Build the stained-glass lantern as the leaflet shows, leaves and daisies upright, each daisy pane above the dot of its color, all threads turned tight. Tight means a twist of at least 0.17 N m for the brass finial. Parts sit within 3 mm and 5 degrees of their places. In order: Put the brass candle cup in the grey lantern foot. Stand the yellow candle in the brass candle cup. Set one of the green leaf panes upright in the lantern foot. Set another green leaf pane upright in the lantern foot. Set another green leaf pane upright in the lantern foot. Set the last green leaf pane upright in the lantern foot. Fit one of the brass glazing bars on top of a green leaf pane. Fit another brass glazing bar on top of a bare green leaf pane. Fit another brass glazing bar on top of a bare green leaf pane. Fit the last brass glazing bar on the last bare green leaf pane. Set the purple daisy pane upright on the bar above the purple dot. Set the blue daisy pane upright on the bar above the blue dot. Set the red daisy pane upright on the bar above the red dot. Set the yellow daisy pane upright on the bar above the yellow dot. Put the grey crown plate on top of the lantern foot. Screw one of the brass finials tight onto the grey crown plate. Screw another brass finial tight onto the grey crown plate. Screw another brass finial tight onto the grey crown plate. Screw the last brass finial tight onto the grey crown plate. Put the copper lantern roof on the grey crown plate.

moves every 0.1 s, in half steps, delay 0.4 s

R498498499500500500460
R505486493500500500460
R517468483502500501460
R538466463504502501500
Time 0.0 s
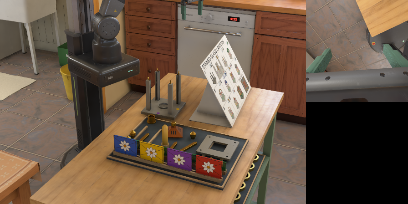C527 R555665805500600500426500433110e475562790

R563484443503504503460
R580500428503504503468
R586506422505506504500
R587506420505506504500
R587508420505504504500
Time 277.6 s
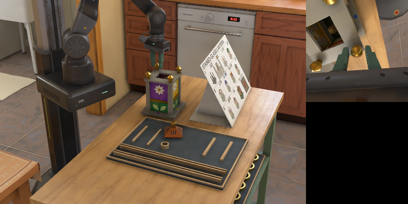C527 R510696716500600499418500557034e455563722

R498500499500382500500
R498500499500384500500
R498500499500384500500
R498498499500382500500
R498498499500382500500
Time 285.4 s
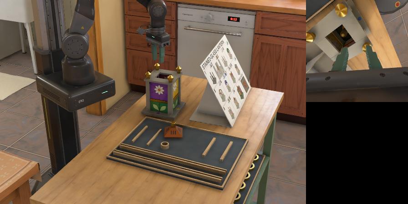C527 R511686706501600500436500577037e448561718

R527520377498468499500
R526534379498470499500
R523552387497472501500
R521570397498476499500
R518588421498480499500
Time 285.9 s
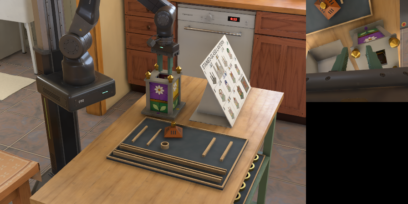C527 R519686673500600501417500556037e458565705

R510600446500486500500
R505598472500492500500
R501582487
R501552498
R499522502498500499500
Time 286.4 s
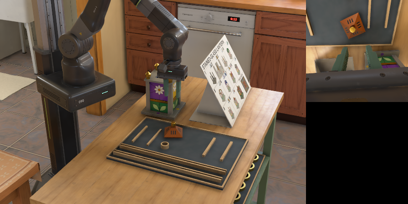C527 R525702645500600500406500535037e476577688

hold
hold
R498498499
hold
R498502499
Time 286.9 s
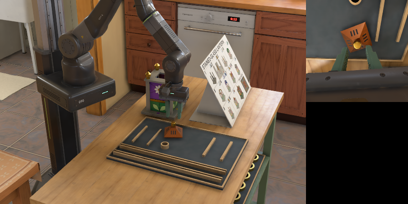C527 R525720641500600500405500532037e486587680

R497518501
R497534501
R497536501
R497530501
R497524501
R497520501500498500463
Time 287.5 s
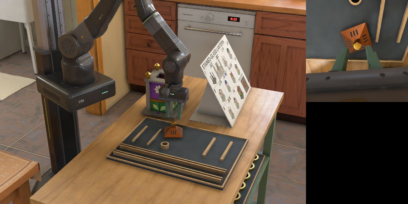C527 R525721641500600500405500532037e487588680

R500510500
hold
hold
hold
R497498501
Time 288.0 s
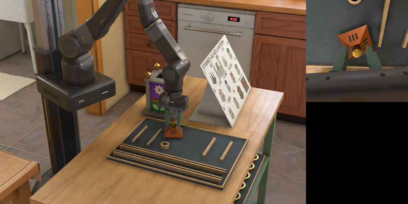C527 R525730641500600500405500532037e491593678

R497494501
R497468501
R497438503
R497420507500502500500
R497414514500504500500
R496408522500504500500
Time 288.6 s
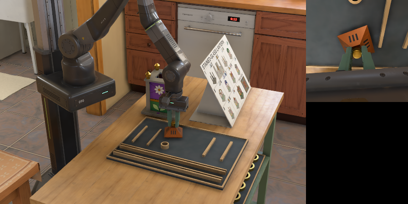C527 R525730641500600500405500531019e491593678

R493404529500504500500
R491406535500506500500
R493412540500506500500
R491414550500508500500
R489414560500510500500
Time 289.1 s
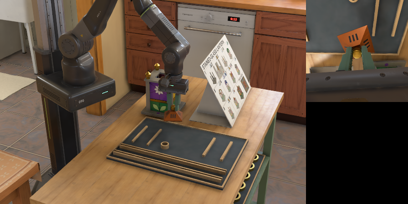C527 R525710644500600500406500533019e480581685

R485420576500512500500
R484430590500514500500
R481450602502516501500
R480468610503518499500
R480484612501518498500
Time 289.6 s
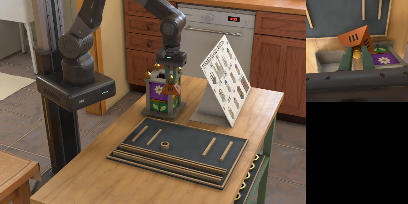C527 R523686656500600500408500540019e464568698

R480496610500518500500
R483520592502516501500
R488540568502512501500
R494552536
R499550514
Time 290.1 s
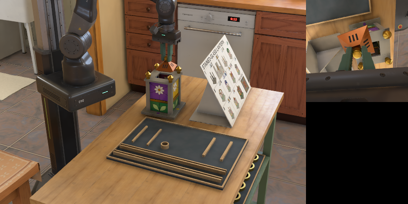C527 R519674684500600499415501553019e449561711

R499530502
R498510499
hold
hold
R498506499
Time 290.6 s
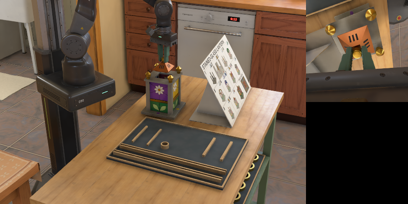C527 R517685699500600500420500560019e452562716

R496516499
R497520497
R499516497
R498514499
R497514501
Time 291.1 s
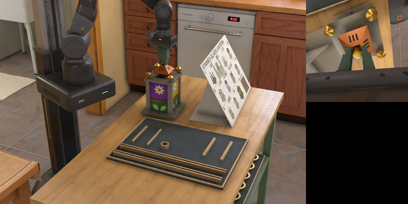C527 R517687699500600500420500560019e454563715

R498510499
hold
hold
R498500499500500500513
hold
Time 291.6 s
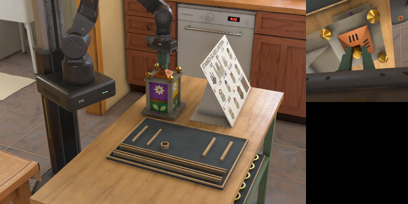C527 R516691699500600500420500560019e457564715

hold
hold
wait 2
R498494499
R498468499
R497436501
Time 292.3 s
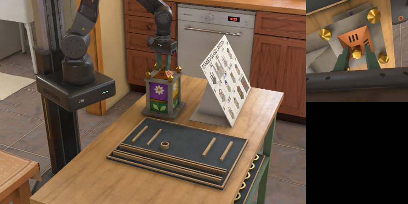C527 R516692699500600500420500560032e457564715

R500418511
R503414525
R508416546
R511424565
R510440562
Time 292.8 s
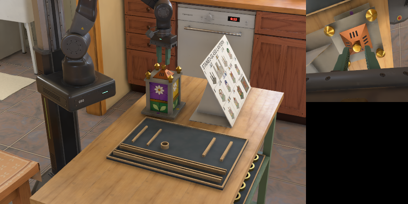C527 R516683699500600500420500560032e452562715

R507458548
R503478525
hold
hold
hold
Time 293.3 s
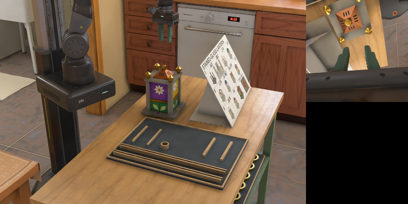C527 R519663713500600500420500560032e439559718

hold
hold
hold
hold
hold
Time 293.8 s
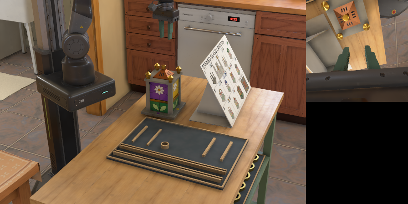C527 R520661715500600500420500560032e438559718

hold
hold
hold
hold
hold
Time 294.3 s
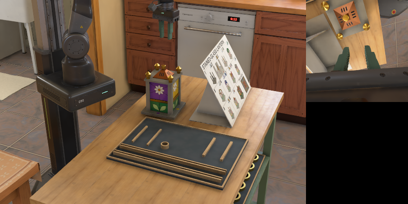C527 R520662715500600500420500560032e438559718

done
